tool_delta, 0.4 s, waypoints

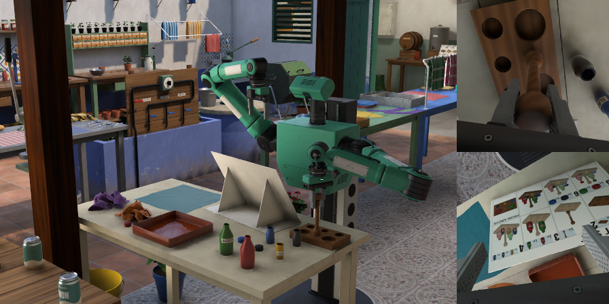R 128 446 2516, 3 100 3, 50 1 -87, 110. L 338 737 2156, 1 100 0, -89 1 -45, 31. Base. Camera 887, 0 24 97, 100 1 0

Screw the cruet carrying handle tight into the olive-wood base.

R500500500 L500499506501500514469
